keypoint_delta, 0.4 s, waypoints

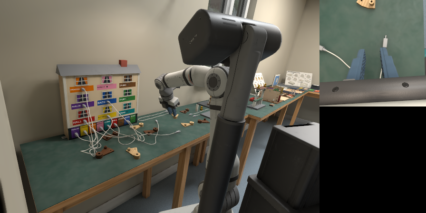R 106 358 951, 33 87 36, 72 1 -70, 24. Base. Camera 1246, 3 32 95, 100 -9 0

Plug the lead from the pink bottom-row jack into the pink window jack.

R551529530525504476505503461 B499500500
